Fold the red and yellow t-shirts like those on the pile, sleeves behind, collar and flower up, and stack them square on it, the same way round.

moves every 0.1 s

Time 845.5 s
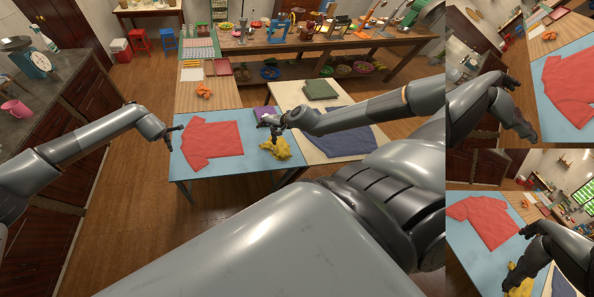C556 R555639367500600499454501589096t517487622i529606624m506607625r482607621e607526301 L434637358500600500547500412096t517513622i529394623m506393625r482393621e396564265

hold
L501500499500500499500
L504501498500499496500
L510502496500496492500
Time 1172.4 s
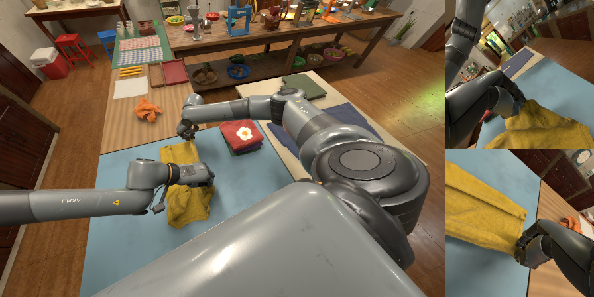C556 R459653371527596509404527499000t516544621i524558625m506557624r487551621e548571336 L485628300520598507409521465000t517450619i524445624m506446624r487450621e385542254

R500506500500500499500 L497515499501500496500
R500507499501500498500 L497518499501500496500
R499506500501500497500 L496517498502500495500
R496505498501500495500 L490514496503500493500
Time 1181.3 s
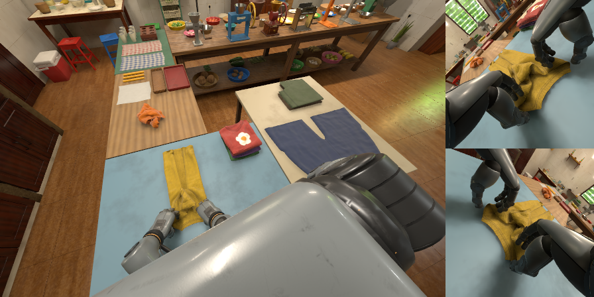C556 R484674279500600500435500576036t517521624i526573625m506573625r485573621e581605295 L449674272500600500498500400037t516480623i526426624m506427625r485426621e416596170

R499513501 L501512501
L500504500
Lm500499500
hold
Rt500502500i500500501m500500501r500498500 Lt500499500i500502500m500501500r500501500
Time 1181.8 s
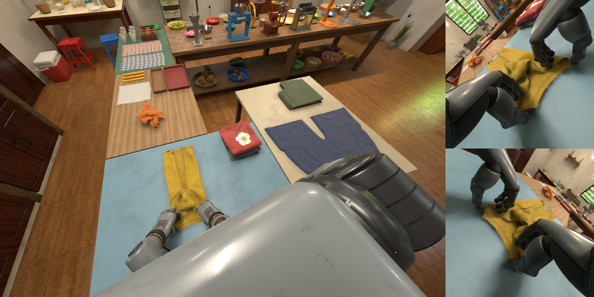C556 R483677280499600501435499576035t517521624i526572624m506572624r485573621e580606294 L449677272500600500498500400037t516480623i526426624m506427624r485426621e417597170

Rt500505499i500499500m500499500r501494500 Lt501496500r500505500
Rt500503500m500499500r500498500 Lt500498500i500501500r500503500
R500503500t500505499i500498500m500499500r500495500 L500501501t501496500i500502500r500505500
Rt501512498i499493499m500497500 Lt501486497i499508499m500504499
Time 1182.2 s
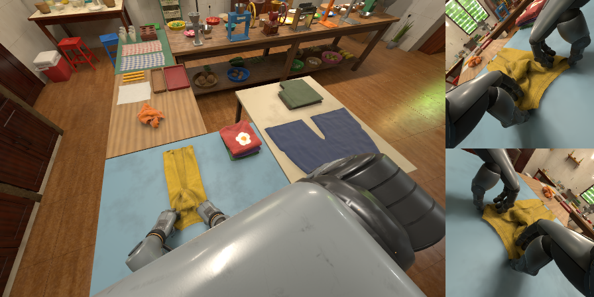C556 R483677280499600501435499576028t517525623i526570624m506570624r486568621e580606294 L449677273500600500498500400031t517476623i526429624m506428624r485431621e417597170

Rt502521494i499488497m500494498r500496500 Lt500499500i500501500m500500501r500501500
Rt502519494i499488497m500494498r500497500 Lt500492498i500505499m500503500r500502500
Rt501508498i499493499m500496500r500497500 L500500500t501488497i499507498m500505499r500503500
Rt500497502i500500501r500497500 Lt501490498i500506499m500504499
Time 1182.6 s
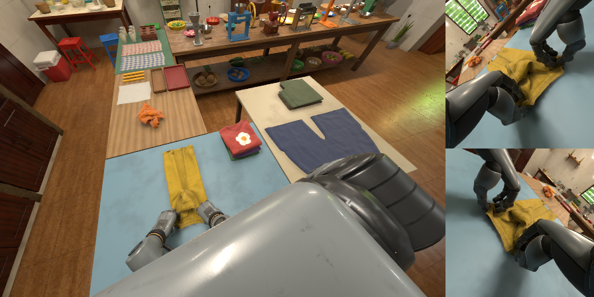C556 R483677280499600500435499576002t518543619i525559622m506564623r486564621e580606294 L449677273500600500498500400013t518464621i525436623m506432623r486434621e418597170

Rt499493503r500497500 Lt501489497i499507499m500505499r500503500
R501501500t499493503i500502501r500496500 Lt500497499i500503500m500503500r500503500
R500501500r500498500 Lt500495499i500504500m500504500r500503500
Rt499495502i500503501m500500501r500501500 L500500501t500499500r500503500
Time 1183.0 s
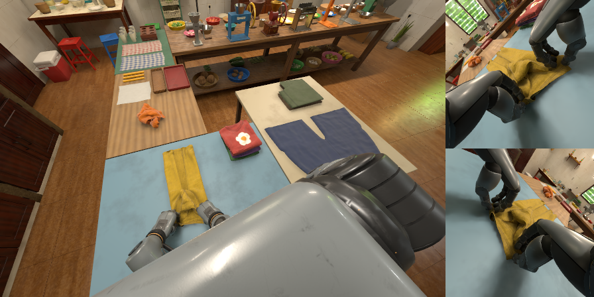C556 R483677280499600500435499576010t517536622i525560623m506564623r486561621e580606294 L449677273500600500498500400004t518458620i525440623m506436623r486437621e417597171

R500502501t499493501i500504501m500501501r500504500 Lt500501501i500501500r500503500
Rt500493501i500505501r500504500 Lt499504502i500500501r500503500
Ri500505502m500502501 Lt499505502i500498501m500500501
Rt500500501i500503502m500500502r500499500 Lt499505502
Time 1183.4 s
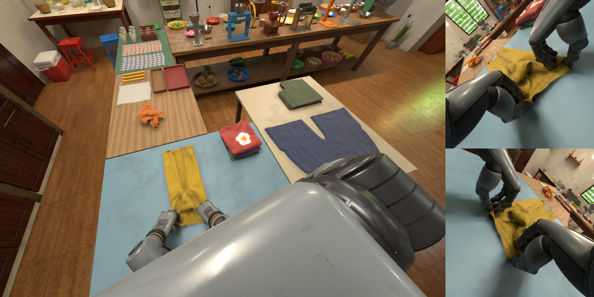C556 R483677280499600500435499576017t517529623i525562624m506564624r486565621e580606294 L449677273500600500498500400007t517462622i525440624m506437624r486441621e417597171

Rt500507499i500501501m500500501r500496500 Lt500504501i500498500r500499500
R500502501t501517495i500495498m500497499r500495500 L499500501t500506501i500498500r500497500
Rt502521493i499492497m500495498r500495500 Lt500506502i500497501r500496500
Rt501511497i500495499m500497499 Li500498501
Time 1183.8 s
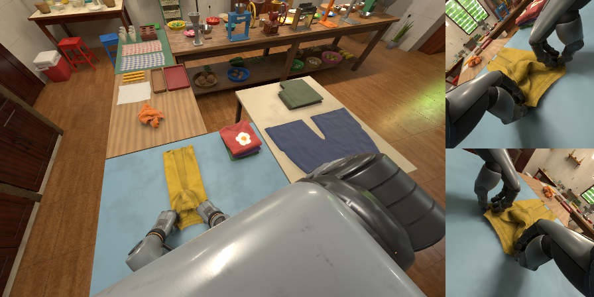C556 R483677280499600500435499576000t518544620i525558622m506560623r486559621e580606294 L449677273500600500498500400015t517468623i525437624m506437624r486438621e417597171

Rt500501500i500499500 Lm500499501
Rt501507498i500495499m500497500r500499500 Lt500496499i500501499r500503500
Rt501506498r500499500 L500501501t501489497i500505499m500502500r501506500
Rt502514494i499491497m500495499 L500501501t502480493i499510497m500505498
R500501500t502515493i499490496m500494498r500498500 Lt503474489i499514495m500507497
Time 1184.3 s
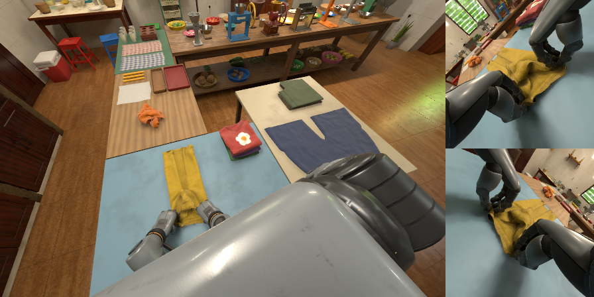C556 R482677280499600500435499576000t518546619i524556622m506559623r486558621e580606294 L449677273500600500498500400003t518460621i525442623m506439624r486442621e417598171

Rt502516493i499490496m500494498r500498500 Lt503476489i499514495m500508497
R500501500t503517491i499488495m500493497r500498500 Li499514494
Rt503518491 L500500501t503479489i499515494m500506498r500501500
R500501501i499487494m500492497r500498500 Lt503479489i499516494m500507498r500502500
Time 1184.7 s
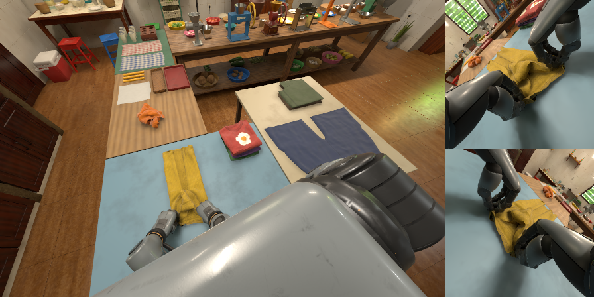C556 R482677280499600500435499576000t517548619i524555623m506558623r487556621e580606295 L449677273500600500498500400000t517455620i525441624m506442623r487443621e417598171

Rt504518490 Li499517493
Lt504479489r500502500
Ri499486495m500492497 Lt504478489i499517493m500507497
hold
Lr500501500
Rt504519490i499486494m500491497r500499500 Li499518493m500508497
hold
Rt504520490
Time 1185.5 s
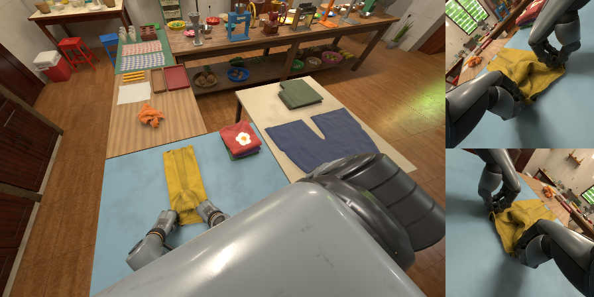C556 R482677281499600500435499576000t517547619i524555623m506557624r487554621e580606295 L449677273500600500498500400000t517455621i525442624m506443624r487446621e417598171

Ri499486494r500499500 Lt504477488i499518492r500501500
R500492501499500499500 L499492502498500500500
R499475504497501498500t504521489m500491496r500499500e503494508 L498475504496499499500
R497463508495501498500i499485493m500490496r500499500e503492512 L497464508495499498500
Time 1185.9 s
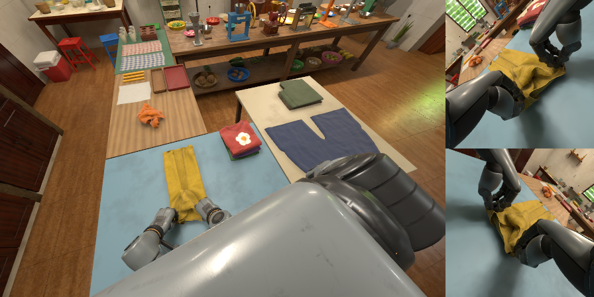C556 R482670282501600497435503576000t517548620i524555624m506558624r487553621e580605296 L449670275501600496499496400000t517455621i525442624m506443624r487447621e414597172

R496462512495501498500e502492512 L496463512495499498500
R494464517495502498500e499493513 L495465516495498499500
R493466522495502498500e496492516 L494466519495498499500
R491468526495501498500r500499500 L493468523494499498500
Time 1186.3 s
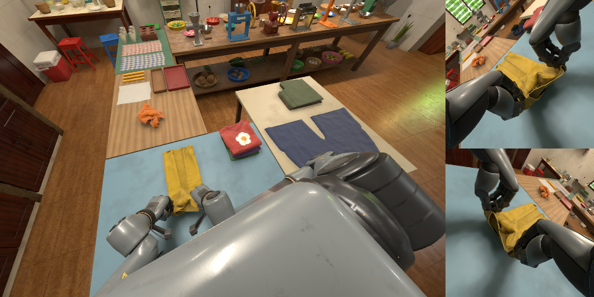C556 R479654290503599489437511577000t517548620i524555623m506557624r487552621e580601302 L446654282504599489501489401000t517455621i525442624m506443624r487447621e407596180

R490471529495501498500 L491471527494499498500
R492478524496501498500 L492479523496499498500
R496490511 L496490511
hold
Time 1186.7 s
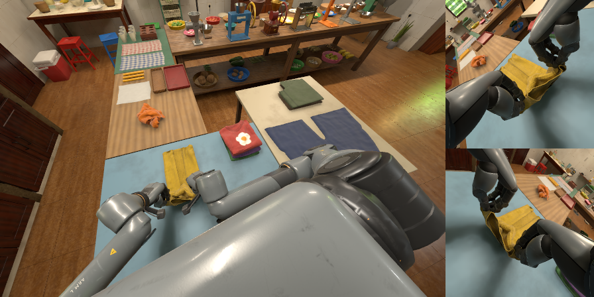C556 R477647297506599484438516577000t517548620i524555624m506557624r487552621e578599307 L444647289506598484502484401000t517455621i525442624m506443624r487447621e403598190

hold
hold
R500500501
hold
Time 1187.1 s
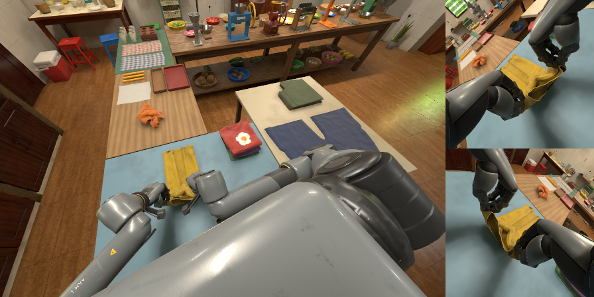C556 R477647297505599485438515577000t517548620i524555624m506557624r487552621e578599307 L444647289506599484502484401000t517455621i525442624m506443624r487447621e403598190

L499501501
hold
hold
hold
hold
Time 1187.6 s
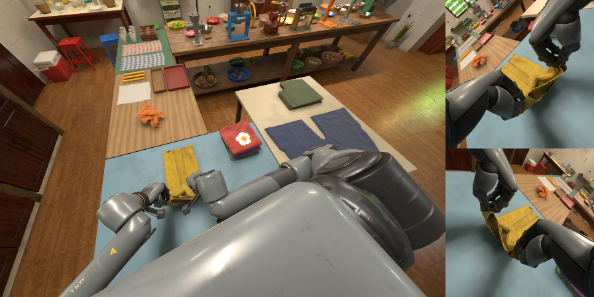C556 R477647297505599485438515577000t517548620i524555624m506557624r487552621e578599308 L444647289506599484502484401000t517455621i525442624m506443624r487447621e403598191

hold
L500500500
hold
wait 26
R494491517497501499500 L495491515498499500500
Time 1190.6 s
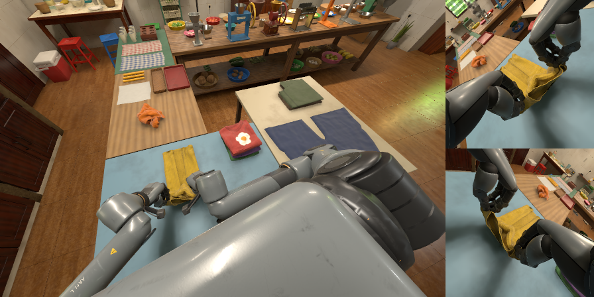C556 R476647298506599484439516577000t517548620i524555623m506557624r487552621e578599308 L443647290506598484502483401000t517455621i525442624m506443624r487447621e402598191

R489482533495502498500 L489483531495499499500e489504539
R486482542495502498500 L487482539494499498500
R485485545495502498500e487487521 L486485541495498498500
R485488544495502499500i499484493e486487520 L487489540495498498500
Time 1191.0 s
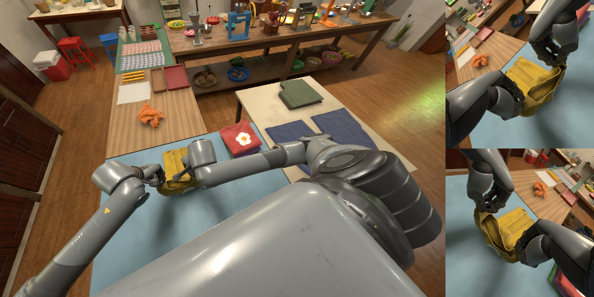C556 R470639316508597476442524578000t517548620i524555624m506557624r487552621e573594315 L438639306509597476504476403000t517455621i525442624m506443624r487447621e399600208

R485491544495502499500 L487492540495499498500
R485496544495501499500 L486496540495499498500
R485500546495502499500 L485500541496498499500
R485504545495502498500t504521489 L486505540496498499500
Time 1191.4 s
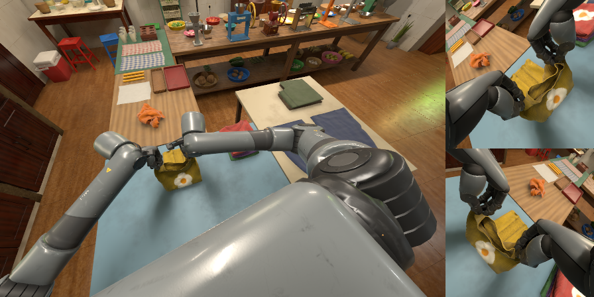C556 R463638336509594467445532577000t517548620i524555624m506557624r487552621e565590322 L432638324513594469506468405000t517455621i525442624m506443624r487447621e399599228

R485508543496502498500 L487509539495498498500
R486512540496502499500 L488513537495498498500
R488515539496502499500 L488516535496498498500
R489518536495502499500 L489519532496498499500
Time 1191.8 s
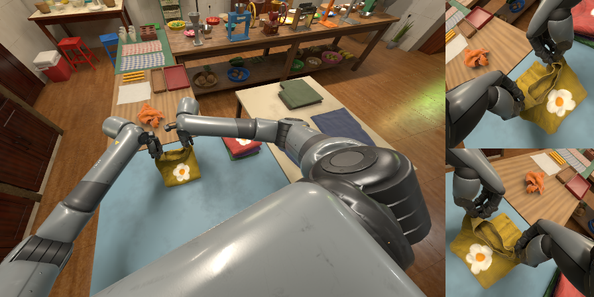C556 R457644354511591460447539575000t517548620i524555624m506558624r487552621e554589326 L426644340517591461507460409000t517455621i525442624m506443624r487447621e403596245

R489521532495503499500 L490522529496498499500
R490525529496503499500 L490525526496498498500
R492527525496502499500 L491527522496497499500
R494529520496502498500 L493529518496497499500
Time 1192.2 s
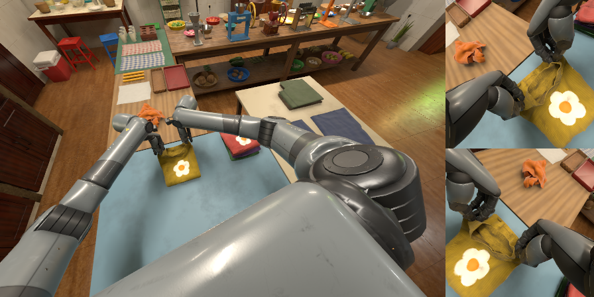C556 R453655365511587452451547574000t517548620i524555624m506558624r487552621e541588327 L423655351521587455509453412000t517455621i524442624m506443624r487447621e411591260

R496528516496502498500 L495529514496498499500
R498517509498502499500 L497518507
L498506502
hold
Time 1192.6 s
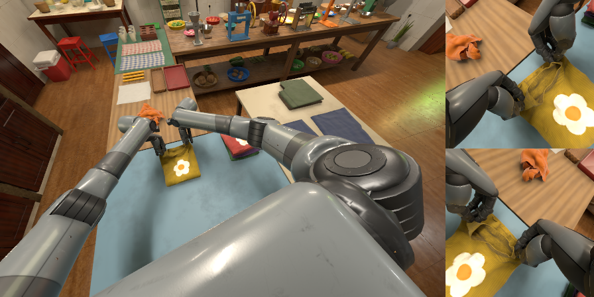C556 R452661368512585449453550573000t517548620i524555624m506558624r487552621e532587326 L421661354523585453509450414000t517455621i524442624m506443624r487447621e418588267

hold
L500500499
R500501501
hold
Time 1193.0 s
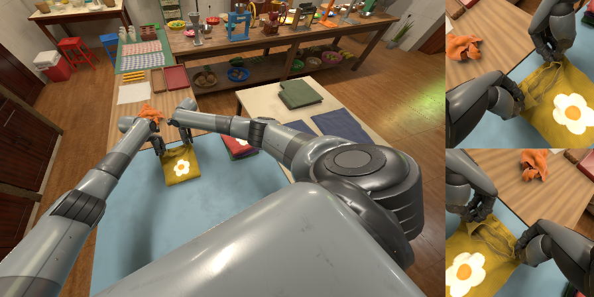C556 R452661369512586450453549573000t517548620i524555624m506558624r487552621e533587326 L421661354522586453510450414000t517455621i524442624m506443624r487447621e417589267

hold
hold
hold
hold
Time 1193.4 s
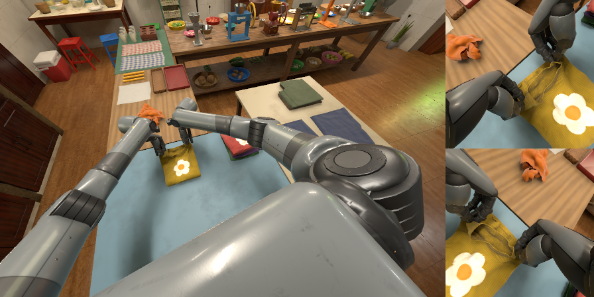C556 R452661369512586450453549573000t517548620i524555624m506558624r487552621e533587326 L421661354522586453510450414000t517455621i524442624m506443624r487447621e417589267

R500499500e503502504 L500499500e496505499
Re506507505 Le493510497
Re506511504 Le493514497
Re505512504 Le493514497
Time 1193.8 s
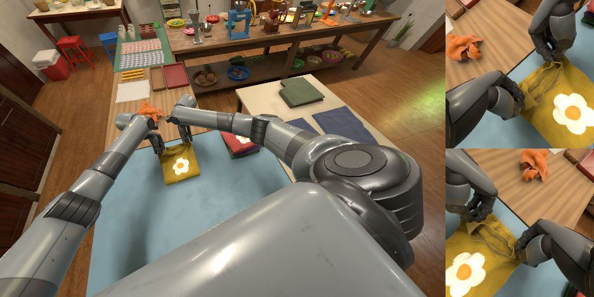C556 R452656369511586450453549573000t517548620i524555624m506558624r487552621e534585327 L421656354522586453510451414000t517455621i524442624m506443624r487447621e415587266

Re505512504 Le494515498
R500500500e505512504 L500500500e494514498
Re503510503 Le495511499
L500500500500500499500
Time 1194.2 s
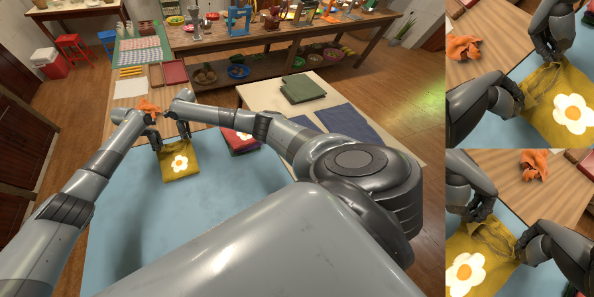C556 R452649369511586450453549573000t517548620i524555624m506558624r487552621e536584329 L422650354522586453510451414000t517455621i524442624m506443624r487447621e413587265

Re501503501 Le499504500
hold
hold
hold
hold
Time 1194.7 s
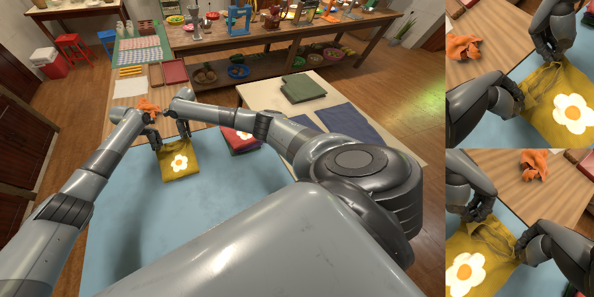C556 R452648369511586450453549573000t517548620i524555624m506558624r487552621e537584329 L421649354523585453509450414000t517455621i524442624m506443624r487447621e412587265

R500502500 L500501500
R500507502499500500500 L500506502499499500500
R499512503498501500500 L499511504498499500500
R498514504497501499500 L499514504497499499500
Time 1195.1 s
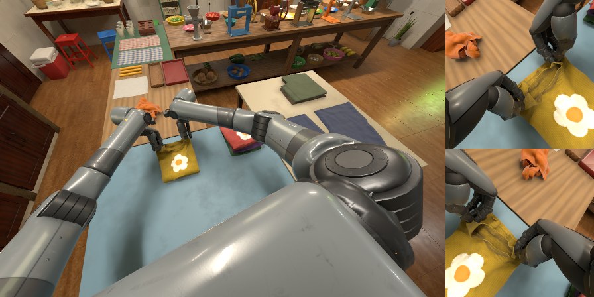C556 R452651370511585448454551573000t517548620i524555624m506558624r487552621e535584329 L421651355524585452510449415000t517455621i524442624m506443624r487447621e414586267

R498515504497500499500 L499514505
R499514504498501499500 L498514505498500500500
R499513503498501499500 L498513504498499500500
R499508502 L500508502
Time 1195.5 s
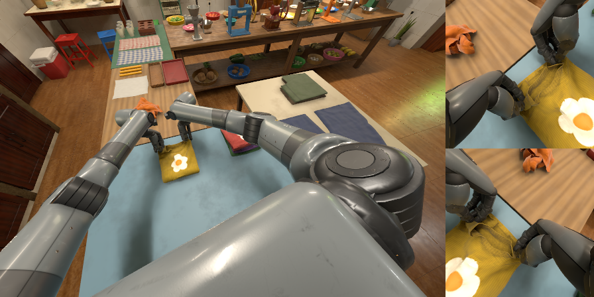C556 R451658371512582444455555571000t517548620i524555624m506558624r487552621e528584327 L421657356525582449510446417000t517455621i524442624m506443624r487447621e421583274

L500502500500500500500
hold
hold
L500500500
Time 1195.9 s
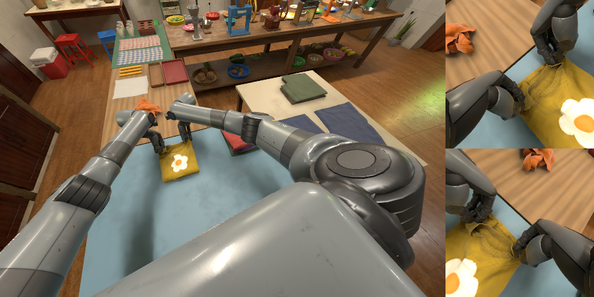C556 R451658371512582444455555571000t517548620i524555624m506558624r487552621e527584327 L421658356525582449510446417000t517455621i524442624m506443624r487447621e422583274

hold
Rt504518491i499486494 L500500501t504479490i499517493m500507497
R500500501501500501500t502507497i499493497m500495498r500503500 L500500501501500500500t502491497i499510497m500504499r500498500
Rt500490502i500503500m500502499r499507500 L500500501t500507502i500500499m500497501r499492500
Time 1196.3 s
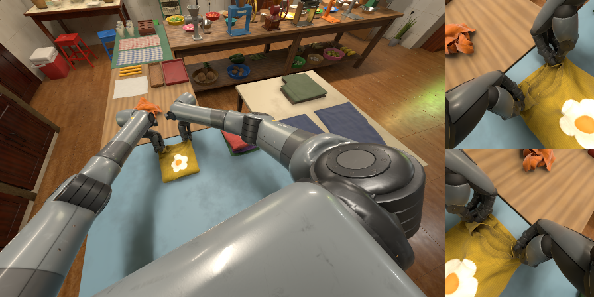C556 R451658371512583445455554571000t517548620i524555624m506557625r487552621e527584327 L421658357525583450510446416000t517455621i525442625m506443624r487447621e422583274

R499500502501500501500t500484504i501506501m500504500r499510500 L499500501501500500500t500513503i500496500m500495501
R499499502502500501500t500483504m500505500 L500499502502500500500t500515503i500495500m500494501r499492500
R499499501t500486502i501508501m500507501r499508500 L499499502t500513501i501493501m500494500r499494500
R500499502503500502500t500493500i500505500m500504500 L498499503503500501500t500506500
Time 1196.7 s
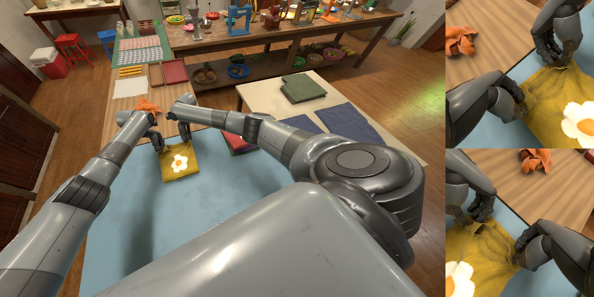C556 R451658372511584447454552572014t517531624i525562625m506563624r486562621e528584327 L420658357525584451510448415016t517469624i525437625m506437625r486437621e421583274

R499496505506500504500t500496500i500504500m500504500r500504500 L498496505507500501500t500503500i500497500m500497500r500496500
R499494507508500505500t500498500i500503500r500503500 L497494506510500501500t500502500i500497500m500497500r500497500
R499493506509500505500t500498500m500502500 L496493507511500501500i500498500
R500491504509499505500t500496500i500505500m500504500r500504500 L497491505510501502500t500505500i500496500m500496500r500496500
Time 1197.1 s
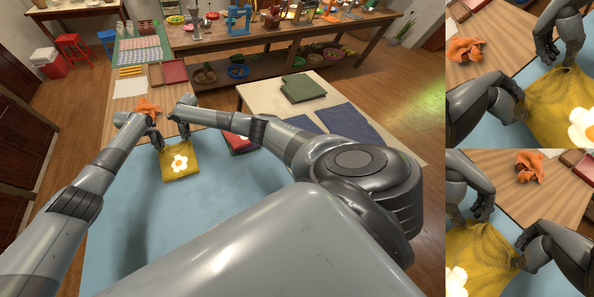C556 R450656375505590456451540577023t517527624i525566625m506566624r486567621e534586328 L419656361524590463511460409023t517473624i525433625m506433624r486433621e416587268

R501488500511496504500t500495500m500505500r500504500 L499487503510504504500t500505500i500496500m500496500r500496500
R502484498512493502500i500504500r500504500 L500485501511506506500t500505500i500496500m500496500r500495500
R502484496512493502500t500494500i501506500m500506500r499506500 L500484500511506506500t500506500i501494500m500494500r499494500
R501488496509495501500 L499487499508504505500
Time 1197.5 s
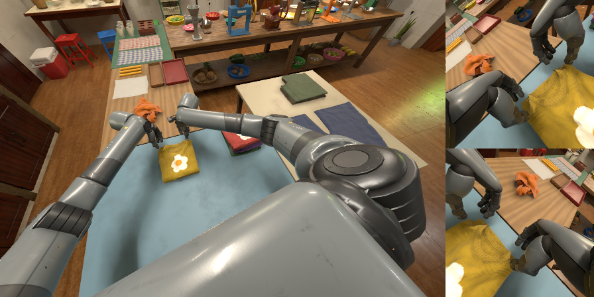C556 R451650375504596473443524579033t517522624i526572625m506572625r485572621e544587328 L418650362514596477507476403034t517478624i526428625m506428625r485428621e410591260

R501495498504497500500 L499494499504502502500
R500499500i500501500 L500500500
hold
hold
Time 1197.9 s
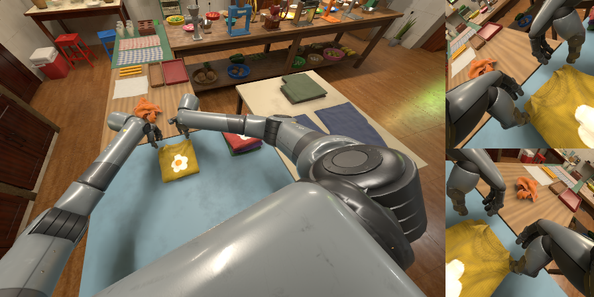C556 R451649375504597477441521578040t517519624i526575625m506575625r485575621e545587328 L418649362512597480505479402040t517481624i526425625m506425625r485425621e409591258

hold
hold
R499499499 L501498499
hold
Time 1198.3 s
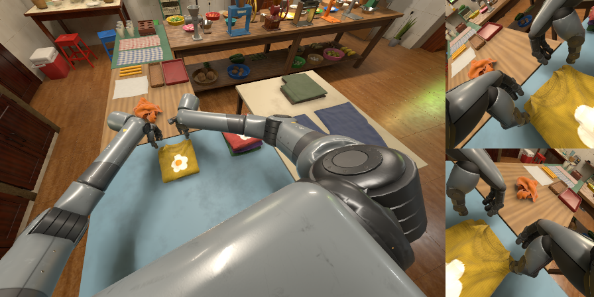C556 R451649375504597477441521578040t517519624i526575625m506575625r485575621e545587328 L418648362512597480505479402040t517481624i526425625m506425625r485425621e409591258

hold
L500500499
hold
hold
L499500499 B500500499
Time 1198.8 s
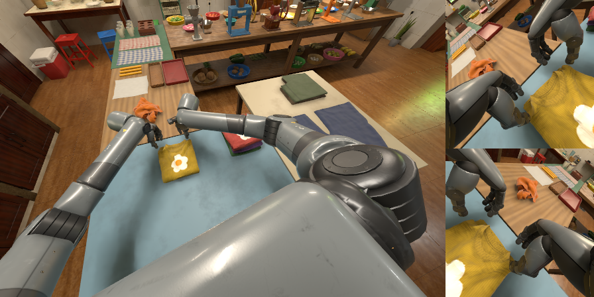C556 R451648375504597477441521578040t517519624i526575625m506575625r485575621e545587328 L418648362512597480505479402040t517481624i526425625m506425625r485425621e409591258

R499500499 L498500499 B500500497
R498500498 L498500498 B500500494
R497500498500499500500 L497500497500499500500 B501500492
R495500498 L496500497 B501500490
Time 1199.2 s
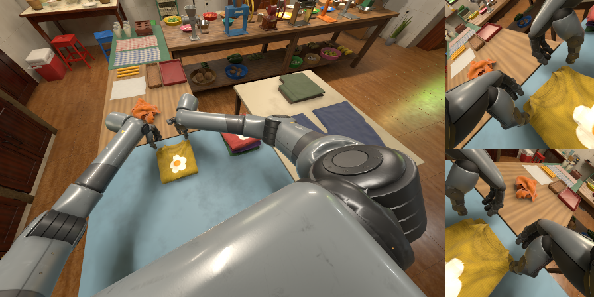C556 R450648374504597477440521577040t517519624i526575625m506575625r485575621e544587328 L417648361512597480506479402040t517481624i526425625m506425625r485425621e408592257

R493500497500499500500 L495500496500499500500 B501500488
R491500495500498500500 L492500493500498500500 B501500486
R489499494500497500500 L490500491500497500500 B501500484
R486499493500497501500 L488500490500497500500 B501500483
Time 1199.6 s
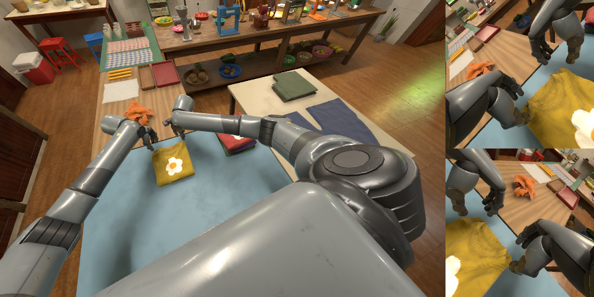C556 R445648372505597477438521575040t517519624i526575625m506575625r485575621e541587328 L413648358512597480509479403040t517481624i526425625m506425625r485425621e406593253

R485500492500497501500e489497501 L487500489500497500500 B501500482
R484500492500497500500 L484500488500497500500 B501500481
R481500490500497500500 L484499487500497500500e489499486 B501500480
R481500489500496500500 L483500485500496500500 B501500479
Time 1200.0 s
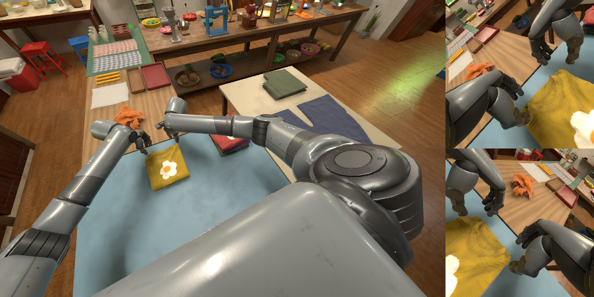C556 R437649368506597477434521572040t517519624i526575625m506575625r485575621e535586328 L406648352513597481514479403040t517481624i526425625m506425625r485425621e402593247

R480499489501496500500 L483500484500496500500 B501500478
R480500488501496500500 L483500483499496500500 B502500477
R480500487500496500500 L482499483500496500500 B502500476
R479500487500496500500 L481501482500496500500 B501500476
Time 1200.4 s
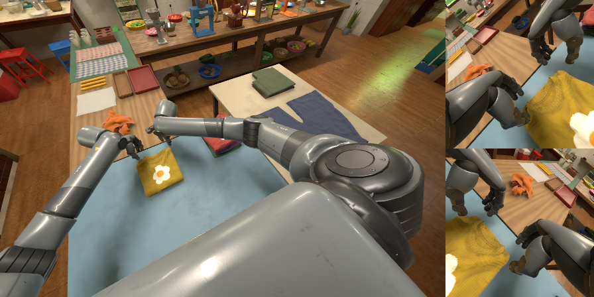C556 R428649363508597478430521568040t517519624i526575625m506575625r485575621e527586326 L398648344514597482521479404040t517481624i526425625m506425625r485425621e398594239

R479500486500495500500 L481501481500495500500 B501500477
R478499484500495500500 L482499480500495500500 B502500477
R478499484500495500500 L482499479499495500500 B502500478
R479500485500495500500 L482501480499496500500 B501500478
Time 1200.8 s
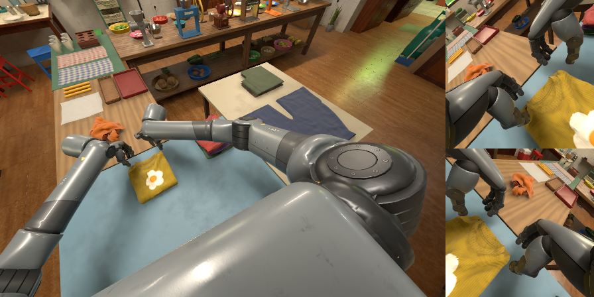C556 R419649356510597478425521562040t517519624i526575625m506575625r485575621e519585324 L390648336516597483528479406040t517481624i526425625m506425625r485425621e396594231

R480500486500496501500 L483501481500496500500 B501500479
R481500485500496501500 L484499481500496500500 B501500480
R482500485500496500500 L485499481500496500500 B501500481
R483500485500496500500 L486500482500496500500 B501500482
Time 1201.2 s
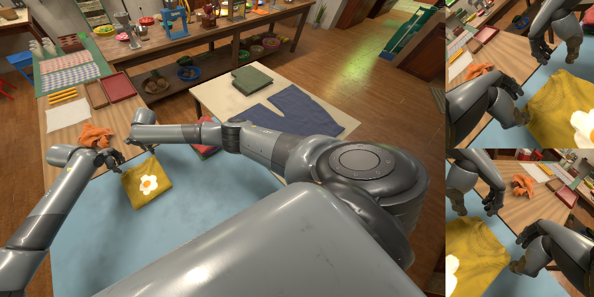C556 R411649349511597479421521557040t517519624i526575625m506575625r485575621e511583320 L383648327517597484533479408040t517481624i526425625m506425625r485425621e393594223

R484500486500496500500 L487500483500496500500 B501500484
R486499487500496500500 L488500484500496500500 B501500486
R487499488500497500500 L489500484500497500500 B501500488
R488500489500498500500 L491500486500497500500 B501500489
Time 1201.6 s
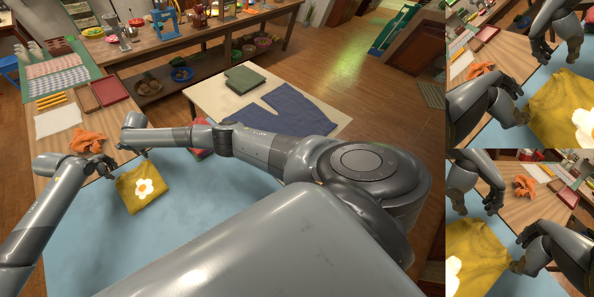C556 R404649344512597479418521553040t517519624i526575625m506575625r485575621e505582316 L378648320517597485538480410040t517481624i526425625m506425625r485425621e392593216

R489500491501498500500 L492500488499497500500 B501500491
R491500492501498500500 L493500490 B500500493
R493500493500498500500 L495500492500499500500 B500500496
R495500494 L496500493500498500500
